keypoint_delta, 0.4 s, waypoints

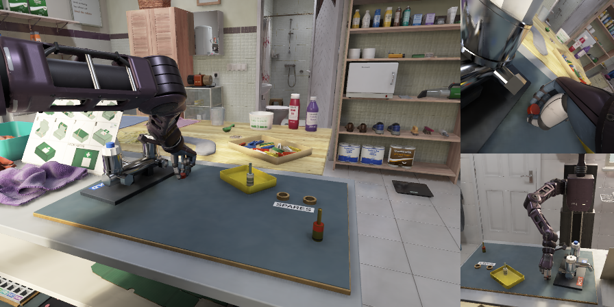R -155 331 844, 0 100 1, 42 -1 91, 17, tips 12 23 104, 20 52 105, 4 53 105, -8 36 47, -18 35 43. Base. Camera 1155, 0 30 95, 100 1 0

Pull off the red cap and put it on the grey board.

R500501501493500483508500516t501491500i500510500m500509500r500498505l500498504 B500500500
